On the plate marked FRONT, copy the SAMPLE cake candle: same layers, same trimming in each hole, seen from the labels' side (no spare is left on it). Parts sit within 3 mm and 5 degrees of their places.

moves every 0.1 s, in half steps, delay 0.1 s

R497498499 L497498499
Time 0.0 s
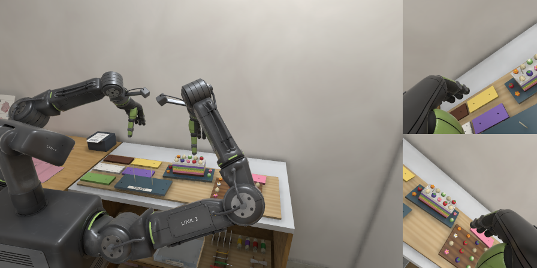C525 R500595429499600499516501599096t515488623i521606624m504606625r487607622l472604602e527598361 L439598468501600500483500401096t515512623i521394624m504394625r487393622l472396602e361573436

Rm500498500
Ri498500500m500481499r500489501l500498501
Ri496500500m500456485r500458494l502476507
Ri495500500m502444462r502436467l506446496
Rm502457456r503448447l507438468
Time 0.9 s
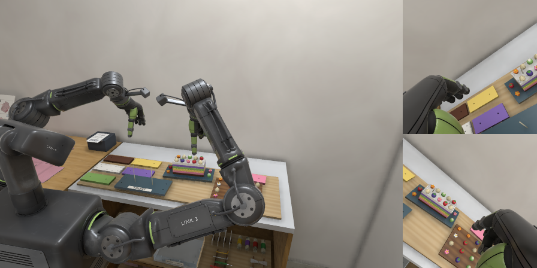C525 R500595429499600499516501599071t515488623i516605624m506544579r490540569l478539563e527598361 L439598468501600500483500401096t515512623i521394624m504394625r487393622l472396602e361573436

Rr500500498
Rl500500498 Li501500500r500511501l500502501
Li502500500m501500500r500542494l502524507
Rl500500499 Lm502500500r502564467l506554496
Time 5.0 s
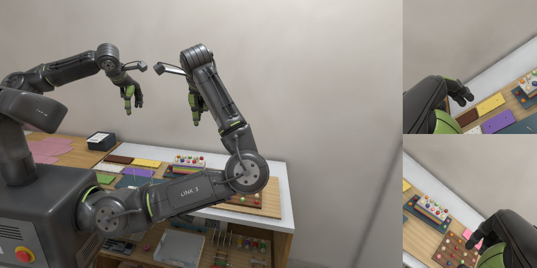C525 R499574428499600499517501599012t515527624i515566625m506544574r490540566l478539559e527577362 L439577468501600500483500401068t515495624i524412625m506411625r490460566l479461560e361552436

B491472491
B488462488
B485455486
B484454485
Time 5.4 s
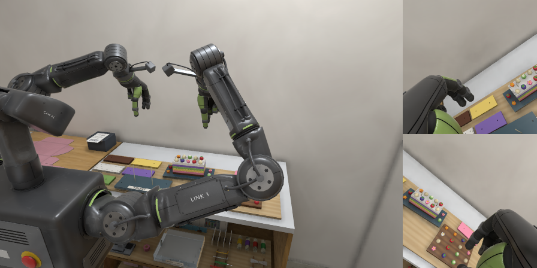C525 R510574421500600499519501598012t515527624i515566625m506544574r490540566l478539559e537578353 L450577463501600499481500402068t515495624i524412625m506411625r490460566l479461560e373552431

B486458486
B489467489
B493478493
hold
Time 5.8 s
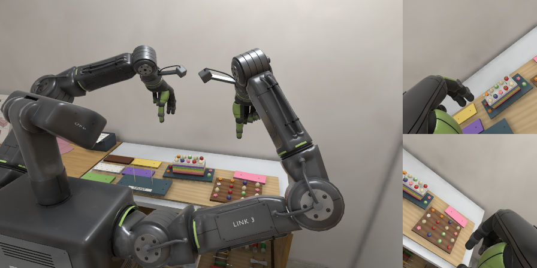C525 R532574406498600500523500597012t515527624i515566625m506544574r490540566l478539559e553577339 L473577449500600500477500403068t515495624i524412625m506411625r490460566l479461560e392552423

hold
hold
R500498500
hold
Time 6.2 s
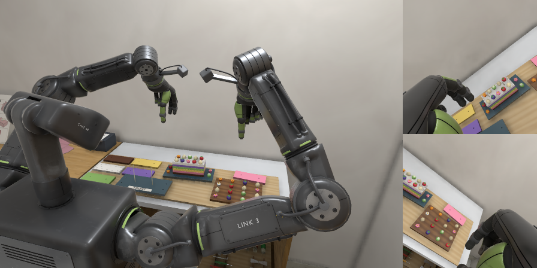C525 R531573406500600499523501597012t515527624i515566625m506544574r490540566l478539559e555577337 L473577450501600500477500403068t515495624i524412625m506411625r490460566l479461560e393552423

hold
hold
hold
hold
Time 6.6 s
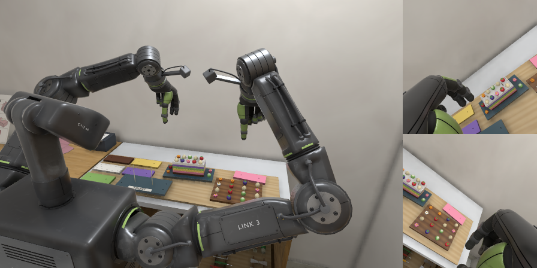C525 R533574405499600500523501597012t515527624i515566625m506544574r490540566l478539559e555577337 L475577449501600500477500403068t515495624i524412625m506411625r490460566l479461560e394552422

L494498501
E502500
L500498496 E517500
E541501
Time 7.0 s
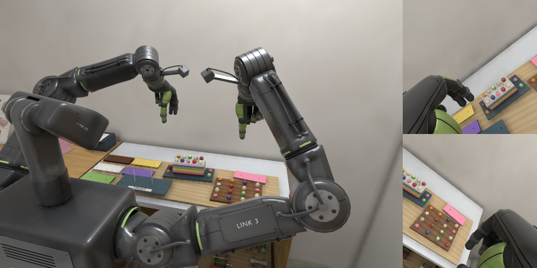C525 R532574405499600499523501597012t515527624i515566625m506544574r490540566l478539559e555577337 L474577449501600500477500403068t515495624i524412625m506411625r490460566l479461560e394552422

E561502
E562502
E542501
hold
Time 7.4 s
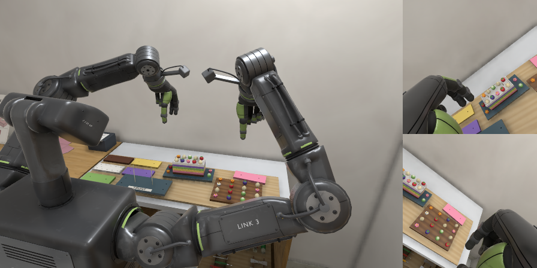C525 R532574405499600499523501597012t515527624i515566625m506544574r490540566l478539559e555577337 L474577449501600500477500403068t515495624i524412625m506411625r490460566l479461560e394552422

L498498499
hold
hold
hold
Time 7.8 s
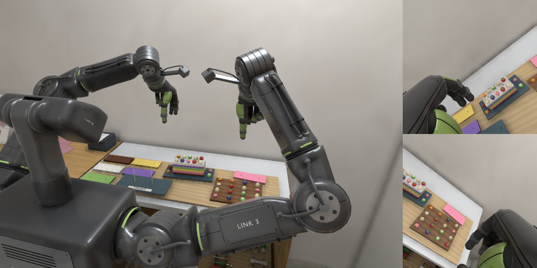C525 R532574405499600499523501597012t515527624i515566625m506544574r490540566l478539559e555577337 L474577449501600500477500403068t515495624i524412625m506411625r490460566l479461560e394552422

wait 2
L497498503
L495500513499504496500
L491502531497508495500e489522523
L484506549494510491500e486536536
L480510564493512489500e479546544
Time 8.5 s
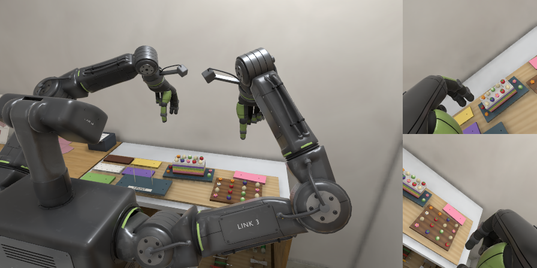C525 R532574405499600500523501597012t515527624i515566625m506544574r490540566l478539559e555577337 L474578453503600499474499403068t515495624i524412625m506411625r490460566l479461560e393554425

L472518582495512487500e470558548
L461528599496512484500e465570551
L446540613498510484500e456582551
L430554623499506486500e453590548
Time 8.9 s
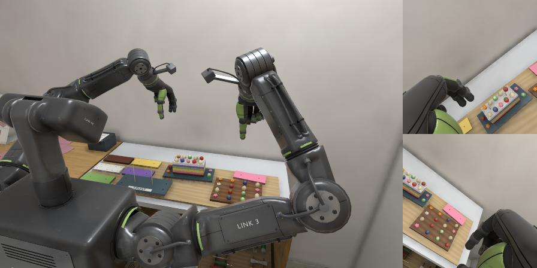C525 R532574405499600500523501597012t515527624i515566625m506544574r490540566l478539559e555577337 L469582470512599494465498406068t515495624i524412625m506411625r490460566l479461560e386567435

L411572629502502489500e446598541
L394590631505498493500e444602533
L377608627503494497500e442604524
L366618615504492501500e441604511
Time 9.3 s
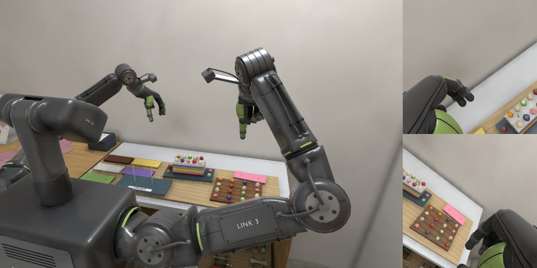C525 R532574406499600499523501597012t515527624i515566625m506544574r490540566l478539559e555577337 L448601503519598494464502407068t515495624i524412625m506411625r490460566l479461560e372593446

L355624601506490507500e441596503
L352626581505490511500e443588493
L354620562505490513500e446578488
L362612544504492516500e453572482
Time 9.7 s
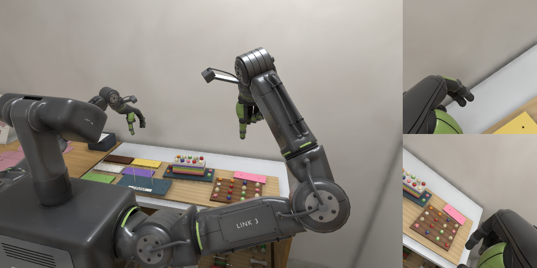C525 R532574406499600500523501597012t515527624i515566625m506544574r490540566l478539559e555578337 L420625522515599498469502405068t515495624i524412625m506411625r490460566l479461560e362609446

L379594528502492516500e461554482
L399576515501494514500e465540483
L424554507501496512500e476528487
L453530502
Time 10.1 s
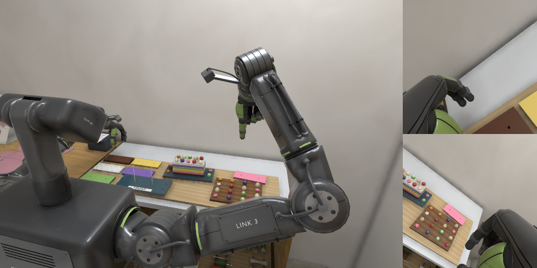C525 R532574405499600500523501597012t515527624i515566625m506544574r490540566l478539559e555577337 L391649530503600500475500403068t515495624i524412625m506411625r490460566l479461560e351623441

L482512500501498504500
hold
hold
hold
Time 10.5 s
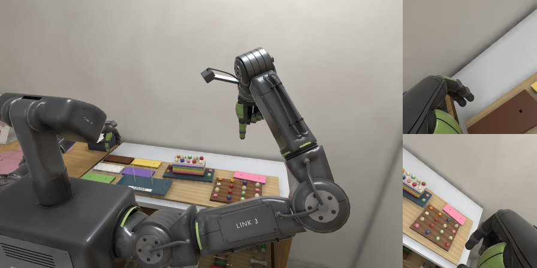C525 R532574405499600499523501597012t515527624i515566625m506544574r490540566l478539559e555577337 L386652530500600500476500403068t515495624i524412625m506411625r490460566l479461560e350624441

hold
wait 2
L502498498
hold
hold
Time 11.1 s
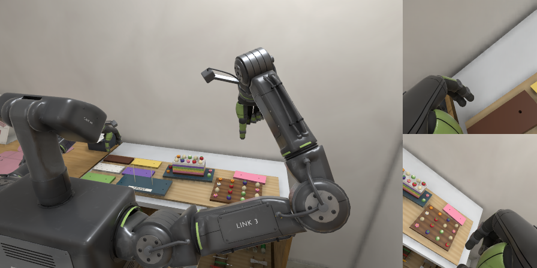C525 R532574405499600499523501597012t515527624i515566625m506544574r490540566l478539559e555577337 L387652530500600500476500403068t515495624i524412625m506411625r490460566l479461560e351624441

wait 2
R498498500
R499498506
R500498516502498498500
R499500525501498496500e499496521
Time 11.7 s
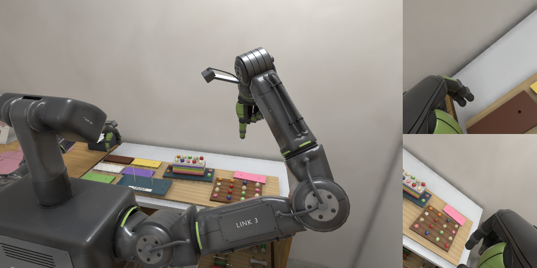C525 R532574407499600500523501597012t515527624i515566625m506544574r490540566l478539559e555577337 L387652530500600500476500403068t515495624i524412625m506411625r490460566l479461560e351624441

R499502533501498494500e498496527
R497502542501496494500e497494531
R497504548503496493500e496496538
R496510556503496493500e497500542
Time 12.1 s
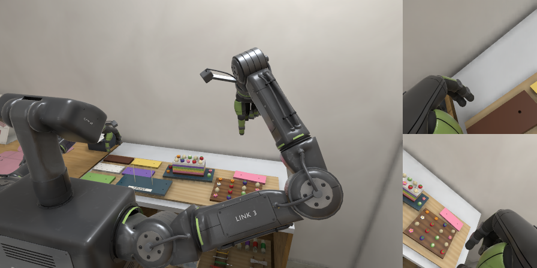C525 R533574415504600500521499598012t515527624i515566625m506544574r490540566l478539559e555576342 L387652530500600500476500403068t515495624i524412625m506411625r490460566l479461560e351624441

R496514563503494493500e497502548
R493518569501492494500e496506554
R491526576501490494500e495512559
R489534578503490495500e493520561
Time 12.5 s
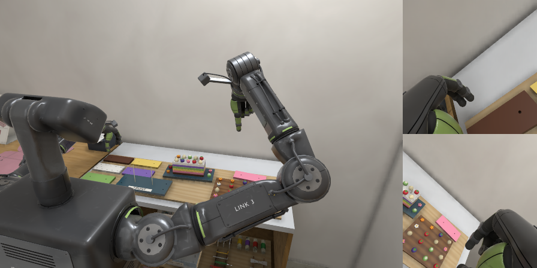C525 R532579432509600501515498599012t515527624i515566625m506544574r490540566l478539559e554577356 L387652530500600500476500403068t515495624i524412625m506411625r490460566l479461560e351624441

R488540581503490497500e494530563
R486548581502488498500e492534563
R484556582502490498500e488540566
R483566580502490500500e489550560
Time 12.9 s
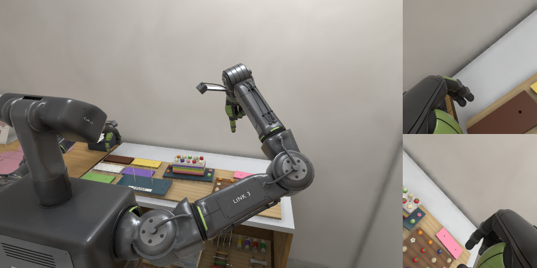C525 R530588448511599502507497600012t515527624i515566625m506544574r490540566l478539559e553582366 L387652530500600500476500403068t515495624i524412625m506411625r490460566l479461560e350624441

R482572576500490502500e488554554
R483578570501490504500e487562550
R484582563501492504500e483570551
R486586555501494506500e483572543
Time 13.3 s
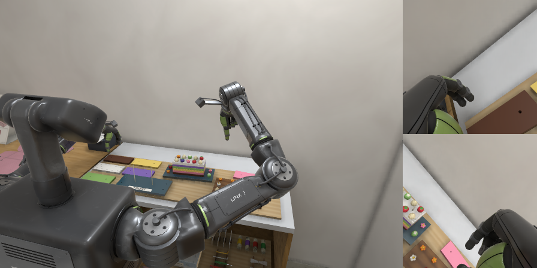C525 R527604465510600503500497600012t515527624i515566625m506544574r490540566l478539559e550593379 L387652530500600500476500403068t515495624i524412625m506411625r490460566l479461560e350624441

R486588548499494506500e485570532
R489586540499496506500e481568527
R489584533499498506500e481566523
R491580525497498505500e481560517
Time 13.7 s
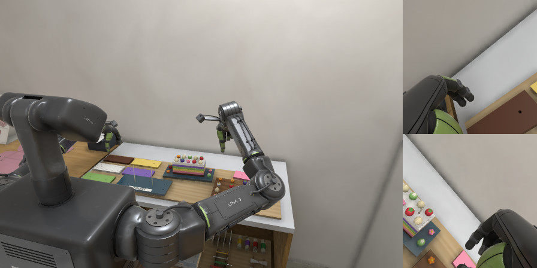C525 R524624476505600503497498600012t515527624i515566625m506544574r490540566l478539559e546609387 L387652530500600500476500403068t515495624i524412625m506411625r490460566l479461560e350624441

R494572518497500505500e483550514
R493562514499500504500e485546507
R494552510499500504500e487538505
R497540505e489530505
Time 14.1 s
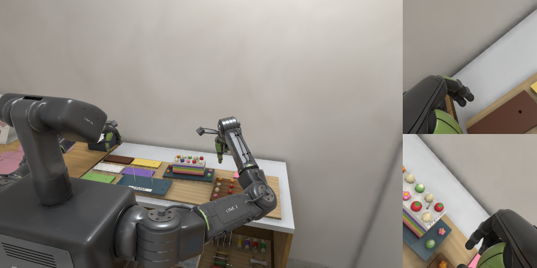C525 R523639480501600501496499600012t515527624i515566625m506544574r490540566l478539559e543620389 L387652530500600500476500403068t515495624i524412625m506411625r490460566l479461560e350624441

R498526502e491520504
R498512500500500500500
R498502498
hold
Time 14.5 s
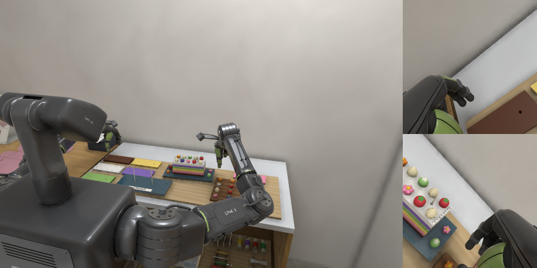C525 R522644481500600500496500600012t515527624i515566625m506544574r490540566l478539559e542625389 L387652530500600500476500403068t515495624i524412625m506411625r490460566l479461560e350624441

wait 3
R502498498
R503498495
hold
hold
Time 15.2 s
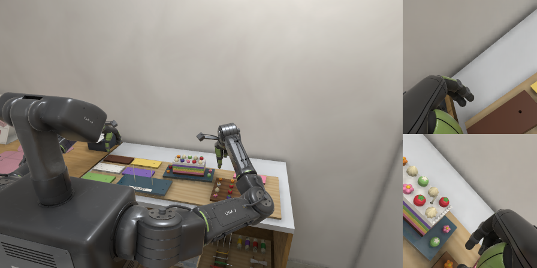C525 R523644481501600500496500600012t515527624i515566625m506544574r490540566l478539559e542625389 L387652530500600500476500403068t515495624i524412625m506411625r490460566l479461560e350624441

R500500498
R502514500
R504530501
R507550503500500502500
R509560504
